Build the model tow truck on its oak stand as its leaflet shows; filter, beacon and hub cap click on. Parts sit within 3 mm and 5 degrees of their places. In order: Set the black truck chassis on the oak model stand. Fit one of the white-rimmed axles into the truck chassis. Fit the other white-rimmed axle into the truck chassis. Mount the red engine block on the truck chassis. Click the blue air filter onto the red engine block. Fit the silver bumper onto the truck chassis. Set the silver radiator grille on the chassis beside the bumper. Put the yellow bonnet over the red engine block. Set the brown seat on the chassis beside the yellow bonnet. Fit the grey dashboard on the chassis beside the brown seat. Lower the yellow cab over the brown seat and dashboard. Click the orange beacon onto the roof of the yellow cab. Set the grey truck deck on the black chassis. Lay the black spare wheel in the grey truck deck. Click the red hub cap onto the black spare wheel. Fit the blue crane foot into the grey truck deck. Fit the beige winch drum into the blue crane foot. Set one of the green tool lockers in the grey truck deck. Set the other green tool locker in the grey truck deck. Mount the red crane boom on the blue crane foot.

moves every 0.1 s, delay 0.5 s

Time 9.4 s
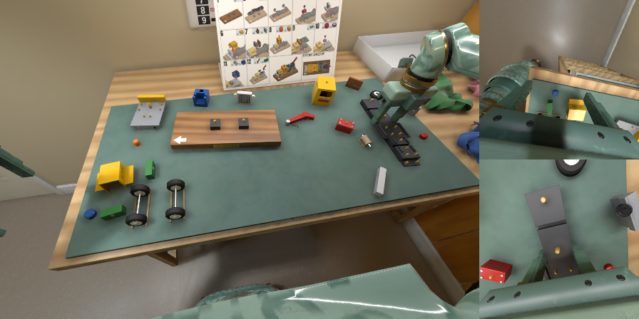C555 R607606359500600500600500509048e622539289 L402581284500600500483500599100e363532223 E490555

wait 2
R500485499
R498469499
R489455500500504500500
R476452501499509500500
R458464502499516500500
R444482502500522500500
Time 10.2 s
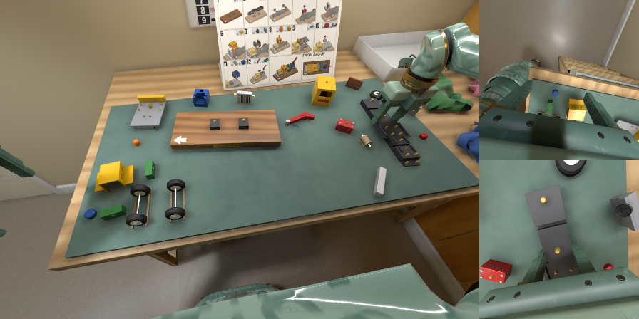C555 R607606359500600500600500509048e622538289 L402581284500600500483500599100e363532223 E490555

R437494502500525500500
R436498501500525500500
R436498501500525500500
R436498501500525501500
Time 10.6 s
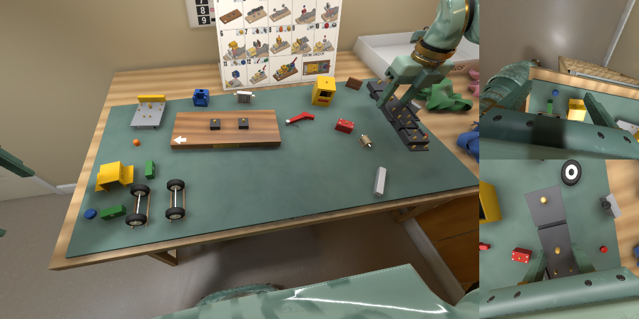C555 R600588360500600500600500499048e621533289 L402581284500600500483500599100e363532223 E490555

R436499501500526501500
R437499501500526500500
R437499501500525500500
R437499501500525501500
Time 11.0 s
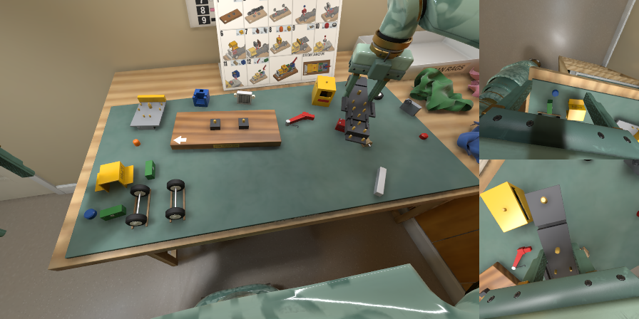C555 R574586360501600500593499463048e614532298 L402581284500600500483500599100e363532223 E490555

R437499501501525501500
R437499501501525500500
R437500501501525500500
R437501501500525501500
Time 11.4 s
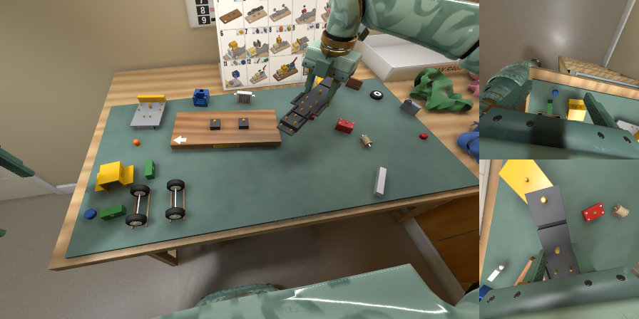C555 R547585361501600500572499431048e600534308 L402581284500600500483500599100e363532223 E490555

R441502501501524501500
R448504501501521500500
R463508500501515501500
R479511500501508501500
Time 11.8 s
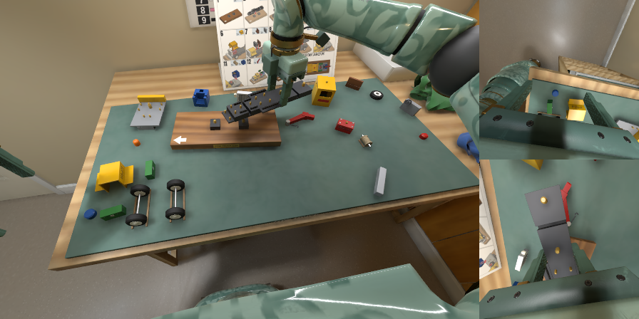C555 R521586361501600500542499409048e580536317 L402581284500600500483500599100e363532223 E490555

R493508501501504501500
R499502500500501500500
hold
hold
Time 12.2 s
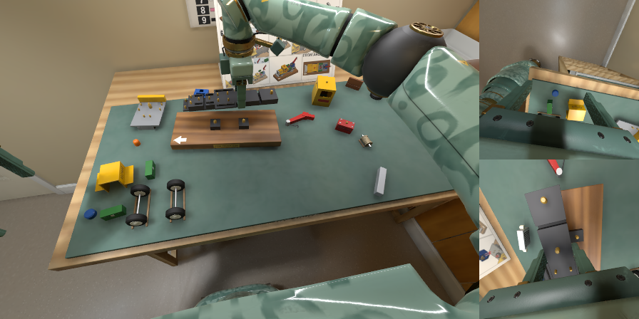C555 R497587361501600499510499400048e557538320 L402581284500600500483500599100e363532223 E490555

R501500488500500501500
R501501476
R501503473500500501500
R501503478
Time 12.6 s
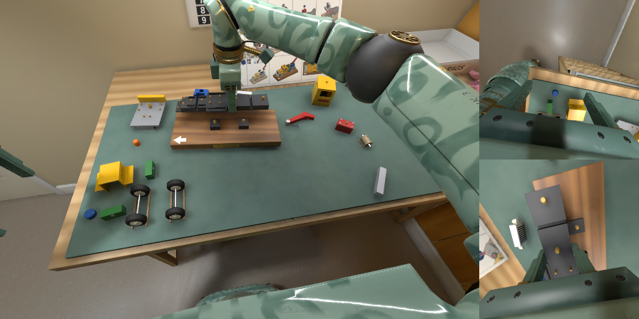C555 R493590361501600500505500400048e552540319 L402581284500600500483500599100e363532223 E490555

R501502487499501501500
R500500495
hold
hold
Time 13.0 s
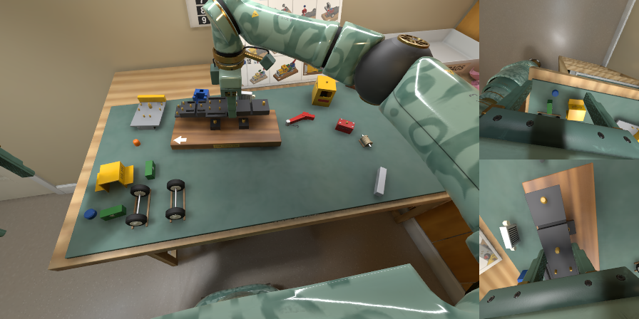C555 R494591355500600500505500400048e556541319 L402581284500600500483500599100e363532223 E490555

R501500499
R501502499
R501503500
R500503500
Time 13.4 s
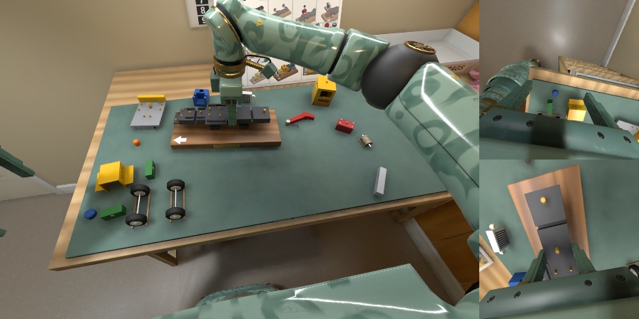C555 R494592351499600499504499400048e559543319 L402581284500600500483500599100e363532223 E490555

R500503499
R500504499
R501504500
R500504500
R500502500
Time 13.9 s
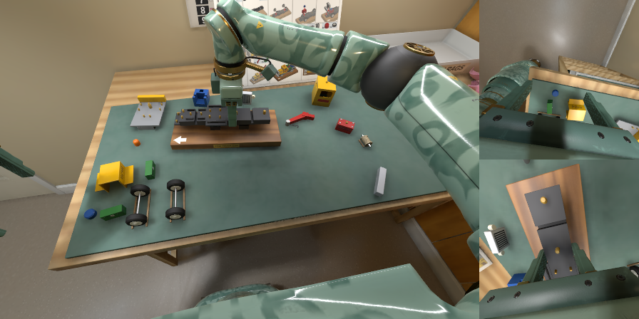C555 R494593351499600499504499400048e559544319 L402581284500600500483500599100e363532223 E490555

R500500499501500500500
hold
hold
hold
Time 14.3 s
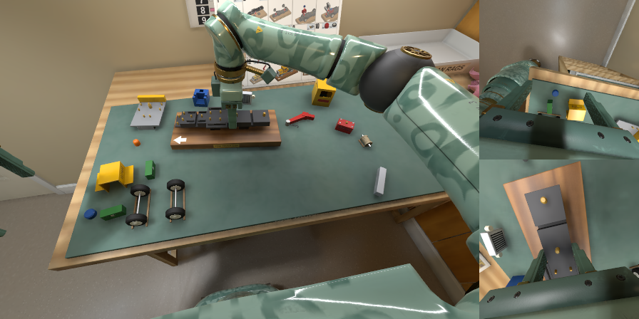C555 R494595351499600499504499400048e559545319 L402581284500600500483500599100e363532223 E490555

hold
hold
hold
hold
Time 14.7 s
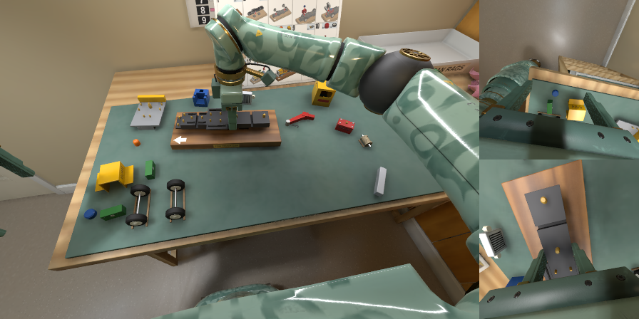C555 R494596350500600500504500400048e560546319 L402581284500600500483500599100e363532223 E490555

R500499499500500500514
R500499499500500500510
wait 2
R501492500
R500479500
R497466494
R491459484500499500500
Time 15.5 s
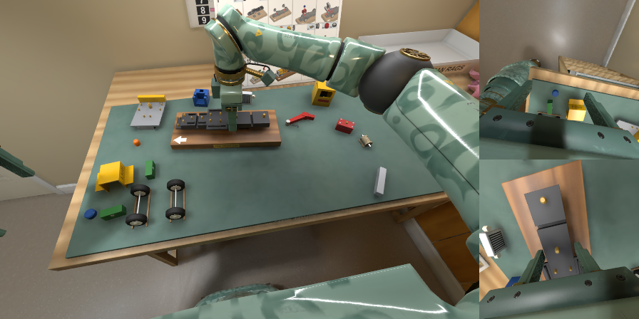C555 R494596350500600500504500400058e560545319 L402581284500600500483500599100e363532223 E490555

R484465471500498500500
R477482457499497500500
R472495449499496500540
R471500447500496500540
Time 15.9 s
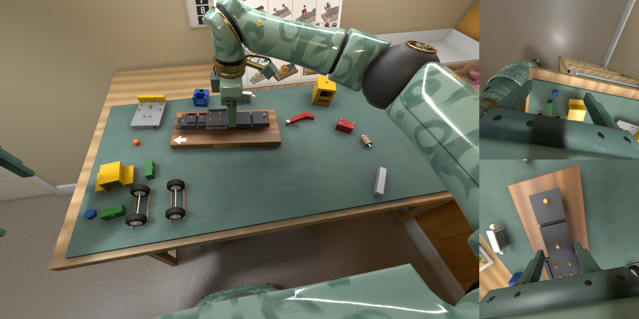C555 R494590350499600500504500400058e560543319 L402581284500600500483500599100e363532223 E490555

R470500447500496500533
R471501446499497500500
R471503447499497500500
R471505447499496500500
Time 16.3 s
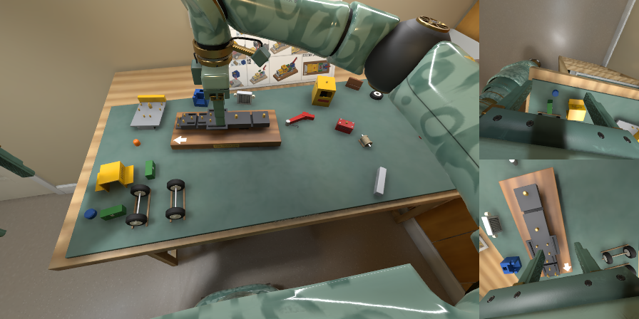C555 R487579336500600500507500400058e557536320 L402581284500600500483500599100e363532223 E490555

R474513452499496500500
R480523461
R487529475500498501500
R494527489500499501500
